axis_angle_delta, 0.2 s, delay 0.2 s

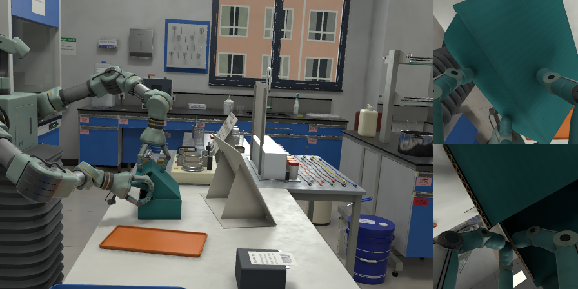R 572 -97 951, 89 34 -29, 6 56 83, 4, tips 0 -10 132, 13 9 133, -4 3 132. L 544 14 1014, -15 -2 -99, 98 8 -15, 90, tips 0 53 147, 46 -27 146, -46 -26 147. Base. Camera 704 -1581 1389, 6 98 -17, 100 -5 5

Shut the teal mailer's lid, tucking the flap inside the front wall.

right position: -0.5 0.0 0.3; rotation: -0.60 -0.41 0.68 0.1; gripper: 2.0; thumb: 0.0 -1.0 0.1; index: 0.4 0.0 -0.1; middle: -1.4 0.9 0.1
left position: 0.0 0.0 0.0; gripper: 9.0; thumb: 0.0 0.1 0.0; index: -0.1 0.0 0.0; middle: 0.0 -0.1 0.0
base: 0.0 0.0 0.0
